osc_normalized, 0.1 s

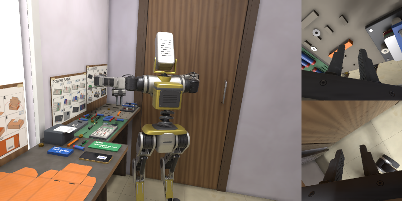R 384 -125 124, 28 -27 -92, -68 -74 1, 31. L 436 269 73, -31 -5 -95, 33 -94 -6, 27. Base. Camera -1261 397 515, 95 -23 -23, -22 -97 7

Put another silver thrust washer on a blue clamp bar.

[0.000, 0.000, 0.000, 0.000, 0.000, 0.000, 0.44, -0.059, 0.078, -0.008, -0.020, 0.028, -0.100, 0.52, 0.000, 0.000, 0.000]
